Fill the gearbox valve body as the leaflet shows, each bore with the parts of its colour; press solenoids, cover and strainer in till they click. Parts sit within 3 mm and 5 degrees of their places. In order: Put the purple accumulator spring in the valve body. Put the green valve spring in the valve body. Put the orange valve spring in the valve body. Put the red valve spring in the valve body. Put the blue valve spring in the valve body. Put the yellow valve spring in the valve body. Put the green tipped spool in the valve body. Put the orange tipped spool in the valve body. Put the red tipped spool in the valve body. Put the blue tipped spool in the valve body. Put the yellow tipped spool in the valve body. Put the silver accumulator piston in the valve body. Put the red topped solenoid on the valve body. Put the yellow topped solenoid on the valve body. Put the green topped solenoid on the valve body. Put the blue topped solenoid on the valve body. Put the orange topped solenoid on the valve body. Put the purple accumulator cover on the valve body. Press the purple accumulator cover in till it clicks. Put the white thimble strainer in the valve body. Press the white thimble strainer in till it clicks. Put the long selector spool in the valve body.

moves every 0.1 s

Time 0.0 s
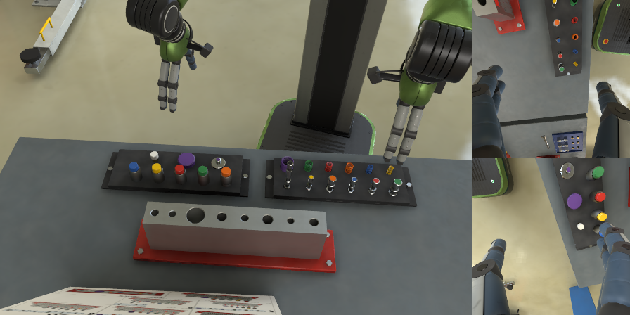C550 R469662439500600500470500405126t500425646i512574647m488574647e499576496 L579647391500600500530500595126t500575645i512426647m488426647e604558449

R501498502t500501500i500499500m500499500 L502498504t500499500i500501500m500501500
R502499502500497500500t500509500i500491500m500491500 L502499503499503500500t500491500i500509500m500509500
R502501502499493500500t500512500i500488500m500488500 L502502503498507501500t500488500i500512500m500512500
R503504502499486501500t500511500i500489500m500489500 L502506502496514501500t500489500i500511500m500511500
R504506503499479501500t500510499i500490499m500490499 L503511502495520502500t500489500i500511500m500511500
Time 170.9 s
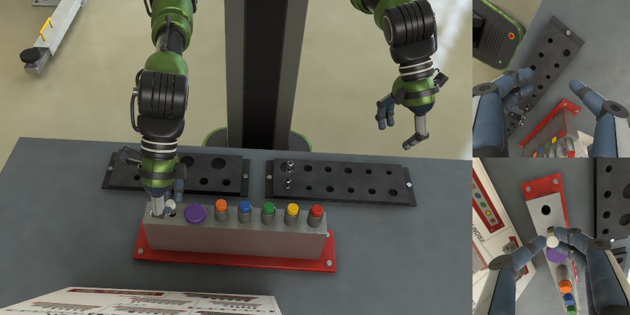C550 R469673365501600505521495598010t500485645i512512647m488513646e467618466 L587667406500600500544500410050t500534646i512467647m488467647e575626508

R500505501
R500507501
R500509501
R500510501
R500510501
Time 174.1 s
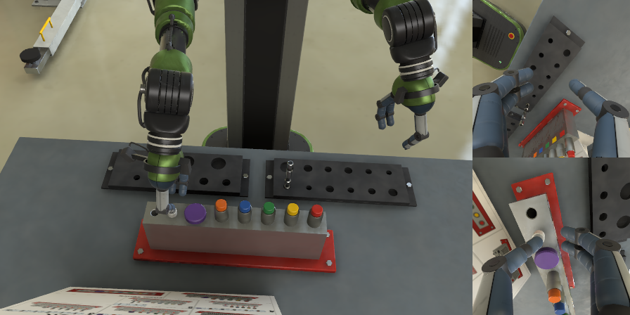C550 R470677370501600503521496598024t500480644i512522647m488521647e467620471 L587667407500600500544500410050t500534646i512467647m488467647e575626507

R500511503t500497502
R500510503502499500500t500496503
Rt500495503
Rt500494503
Rt500492504
Rt500491504
hold
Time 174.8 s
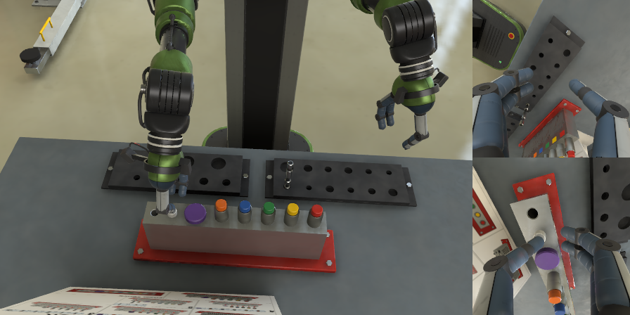C550 R470676370501600503520497598023t500481644i512522647m488521647e467620471 L587667407500600500544500410050t500534646i512467647m488467647e575626507

R501507504t500496502i500499500m500499500
R501497504t500502500i500496499m500496499
R508489507
R525483514502502500500t500504499i500496499m500496499
R542481522501504500500t500499501i500500501m500500501
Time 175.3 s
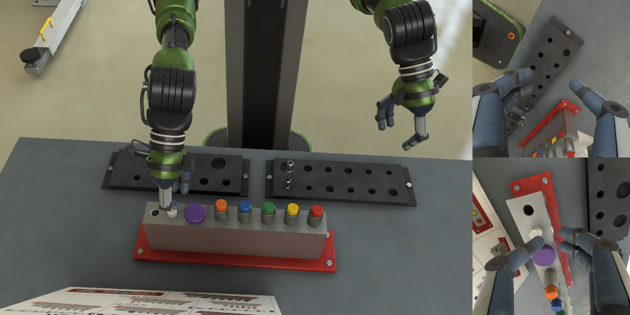C550 R473674371501600505520495598019t500482645i512518646m488518646e468621472 L587667406500600500544500410050t500534646i512467647m488467647e575626507

R555487529501505500500i500501501m500501501
R560495531500505500500
R562501531500506500500
R562504530501507499500
R561506530501507499500
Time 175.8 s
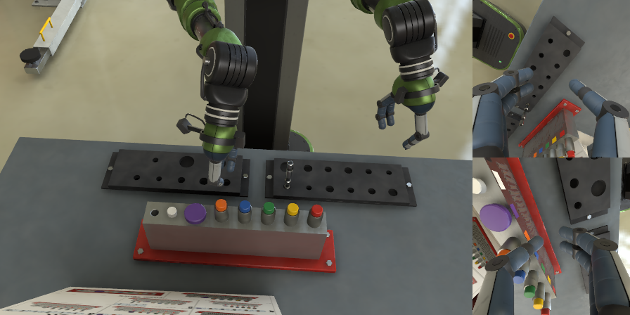C550 R497672384501600505528495596021t500480646i512519647m488519647e474623479 L588667407500600500544500410050t500534646i512467647m488467647e575626507

R561508530501507499500
R561510531501506500500
R560511530500506499500
R557514529500505499500
R549518525500504499500
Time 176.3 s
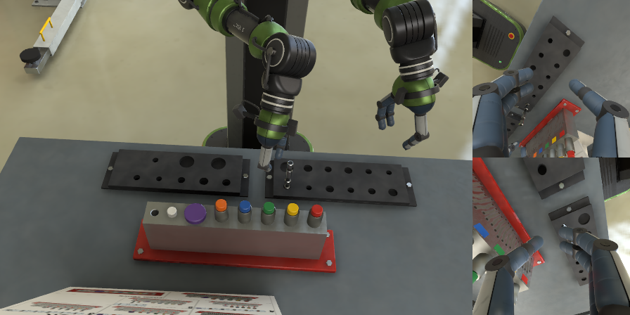C550 R520675395502600505536494593021t500480646i512519647m488519647e480623482 L588667406500600500544500410050t500534646i512467647m488467647e575626507

R535520518501503500500
R520518510
R508512505
hold
hold
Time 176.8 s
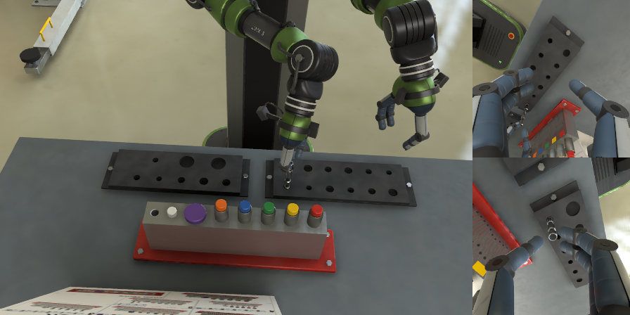C550 R532683401502600506540494592021t500480646i512519647m488519647e484622481 L588667406500600500544500410050t500534646i512467647m488467647e575626507

hold
hold
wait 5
R499504501499501499500t500506500i500495500m500495500
R499509500
R499511500t500506500i500494500m500494500
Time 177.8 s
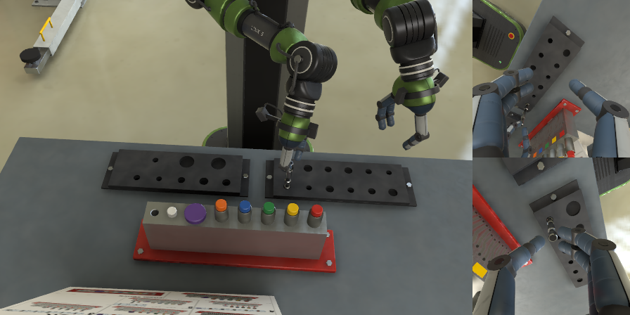C550 R532684401503600505540494591015t500484646i512516647m488516647e483622481 L588667406500600500544500410050t500534646i512467647m488467647e575626507

R500510500t500506500i500494500m500494500
Rt500506500i500494500m500494500
Rt500506500i500494500m500494500
Rt500502499i500498499m500498499
Rt500504497i500496498m500497498
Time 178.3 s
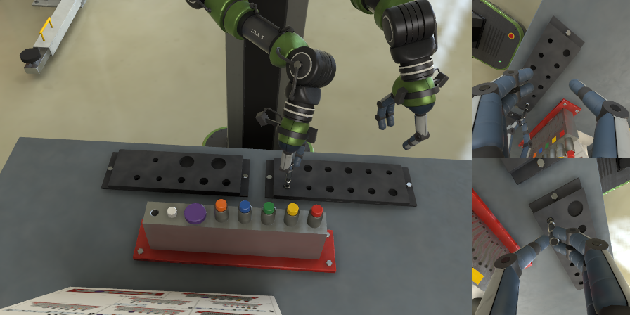C550 R532686400503600505540494591004t500489646i512511647m488510647e484622481 L588667406500600500544500410050t500534646i512467647m488467647e575626507

Rt500505497m500496498
R499500501
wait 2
R499488501
R497476500
R483463493500499500500
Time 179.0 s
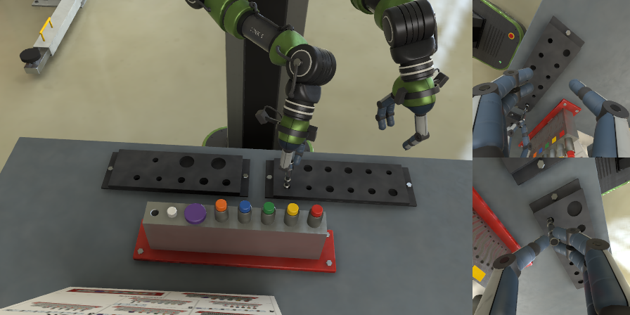C550 R532685400503600505540494591003t500490645i512511647m488510647e483622481 L588667406500600500544500410050t500534646i512467647m488467647e575626507

R467458486500498500500
R452458479500497500500
R445461475500497500500
R441465473500496500500
R440468473500496500500
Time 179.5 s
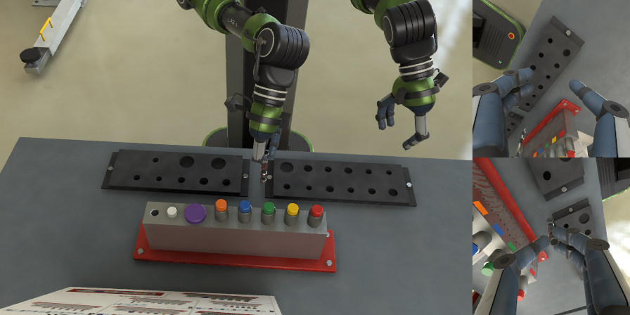C550 R514668392503600505537494593003t500490645i512511647m488510647e478623480 L588667406500600500544500410050t500534646i512467647m488467647e575626507

R439470472500496501500
R439471472500496501500
R438473471500496501500
R437476471499495500500
R436479471499495500500
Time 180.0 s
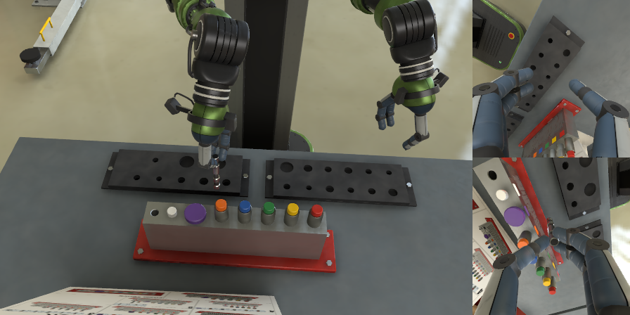C550 R489656379503600506531493595003t500490645i512511647m488510647e473621474 L588667406500600500544500410050t500534646i512467647m488467647e575626507

R435481471499496500500
R436488471500497501500
R440496473500497501500
R454506479
R470513487
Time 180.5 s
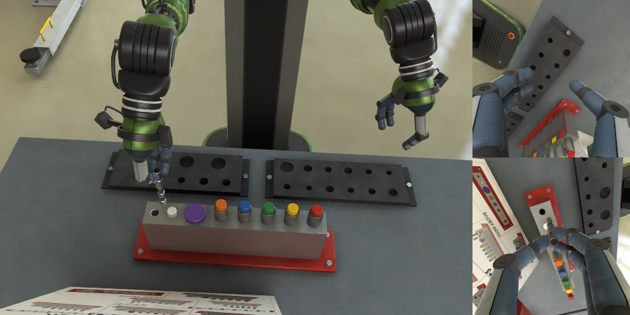C550 R465652368502600506526493596003t500490645i512511647m488510647e466618464 L587667406500600500544500410050t500534646i512467647m488467647e575626508

R486512495499499500500
R495507499
hold
hold
hold
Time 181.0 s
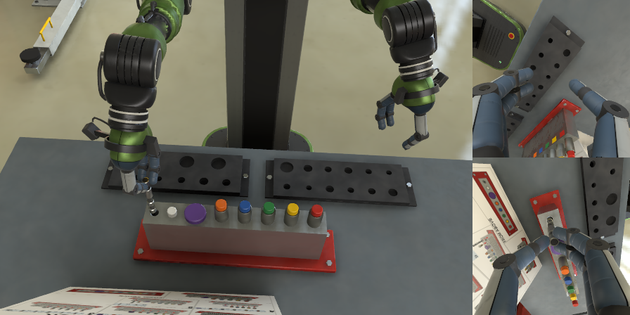C550 R460656365502600506525494597003t500490645i512511647m488510647e464617464 L587667406500600500544500410050t500534646i512467647m488467647e575626508

R501502500501500500500
R502504499502500500500
R502505499
R501504500
R501504501
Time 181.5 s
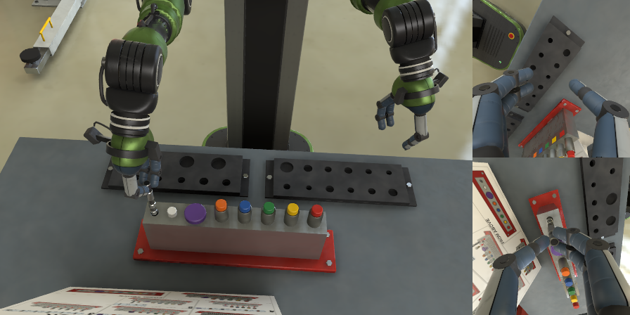C550 R460658365502600508525492596003t500490645i512511647m488510647e465617463 L587667406500600500544500410050t500534646i512467647m488467647e575626508

R500506501
R500513501
R500522501
R500531501
R500537501
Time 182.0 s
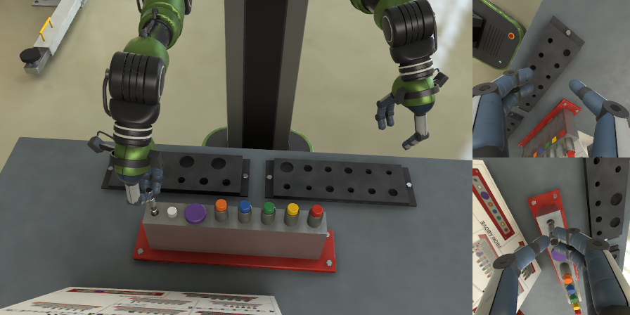C550 R460665364502600508525492596003t500490645i512511647m488510647e465617463 L587667406500600500544500410050t500534646i512467647m488467647e575626508

R500538501
R500535502
R500523502
Rt500504499i500495498
hold
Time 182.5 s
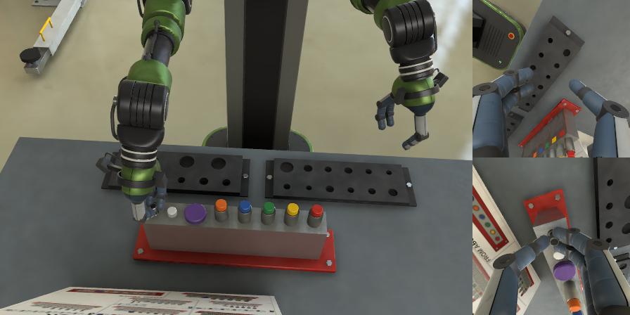C550 R460677365502600508525492596003t500490645i512511647m488510647e465617464 L587667406500600500544500410050t500534646i512467647m488467647e575626508

R500500501
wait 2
R500500501t500502499i500498499m500498499
Rt500499500i500499500m500499500
R500500501t500498500i500502500m500502500
Rt500497500i500503500m500503500
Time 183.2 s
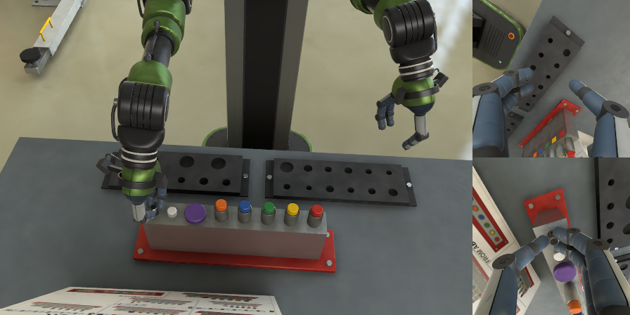C550 R460678365502600507525492597006t500488646i512512647m488511647e465618464 L587667406500600500544500410050t500534646i512467647m488467647e575626508

Rt500496500i500504500m500505500
Rt500493500i500508500m500508500
hold
Ri500504500m500504500
hold
R500496501t500494500i500504500m500505500
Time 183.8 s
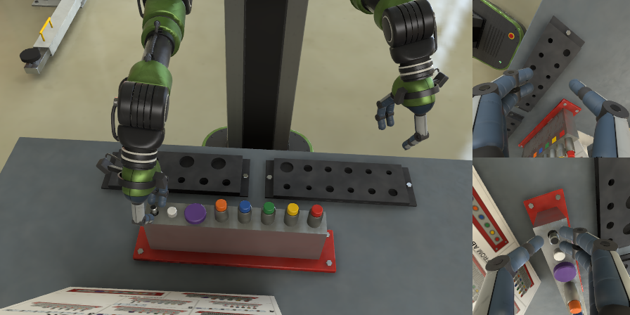C550 R460678365502600507525492597021t500481646i512519647m488519647e465617464 L587667406500600500544500410050t500534646i512467647m488467647e575626508

R500486501t500486500i500513500m500513500
R499475506t500486500i500513500m500514500
R496464519
R492459534
R488461548
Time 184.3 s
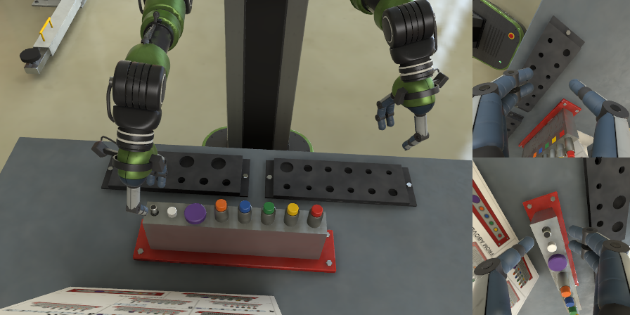C550 R459668369502600507525493597049t500466646i512532647m488532647e464619468 L587667406500600500544500410050t500534646i512467647m488467647e575626508

R486468556
R485476559
R487484555
R489491545
R492497531
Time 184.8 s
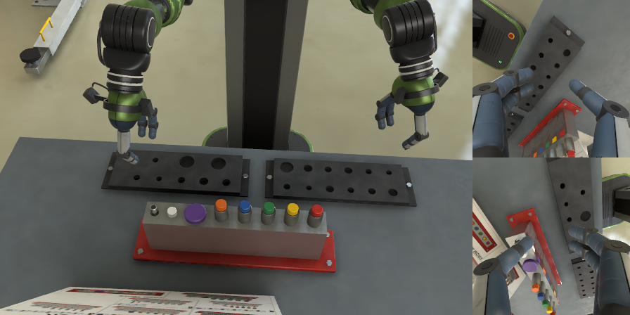C550 R454658391502600506525493597050t500466646i512533647m488533647e464625487 L587667407500600500544500410050t500534646i512467647m488467647e575626507

R495499518
hold
hold
hold
hold
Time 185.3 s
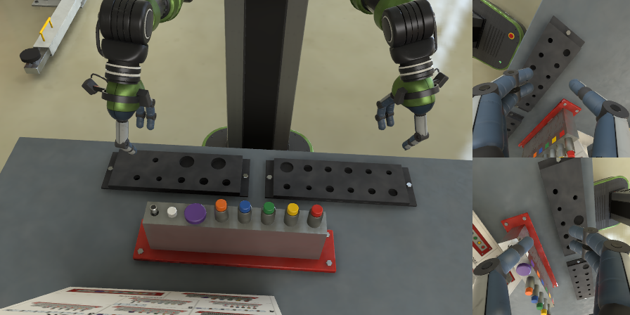C550 R452658395502600507525492597050t500466646i512533647m488533647e464626491 L587667406500600500544500410050t500534646i512467647m488467647e575626507

hold
hold
hold
hold
hold
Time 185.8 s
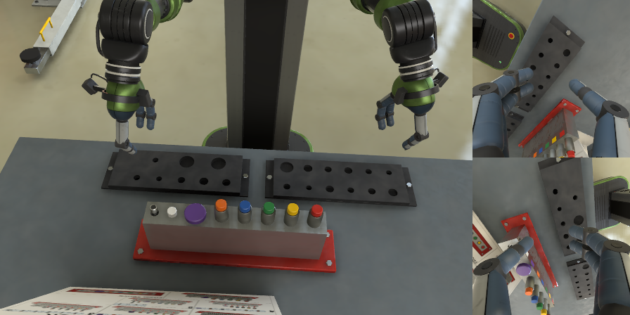C550 R452658395502600507525492597050t500466646i512533647m488533647e464626490 L587667406500600500544500410050t500534646i512467647m488467647e575626507

done
